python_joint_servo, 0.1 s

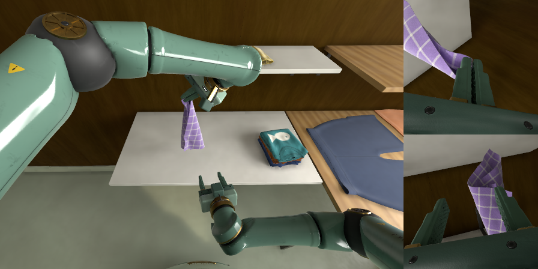R joints 36 27 -94 112 -10 -92 119, 397 -31 905, 90 19 -38, -21 98 0, 60. L joints 109 -9 -113 67 126 -133 92, 548 50 1148, 38 64 -66, 27 61 75, 2. Torso joints 409. Base. Head 0 48. Camera 122 0 1444, 67 0 -74, 0 -100 0
right.servo_j([0.631, 0.463, -1.647, 1.953, -0.180, -1.614, 2.075])
right.gripper.move(0.060)
left.servo_j([1.901, -0.153, -1.975, 1.166, 2.191, -2.315, 1.610])
left.gripper.move(0.002)
torso.move(0.409)
base.move(0.000, 0.000, 0.000)
head.move(0.002, 0.836)

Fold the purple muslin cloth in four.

right.servo_j([0.600, 0.417, -1.621, 1.925, -0.175, -1.659, 2.079])
left.servo_j([1.901, -0.215, -2.020, 1.033, 2.298, -2.357, 1.655])
left.gripper.move(0.004)
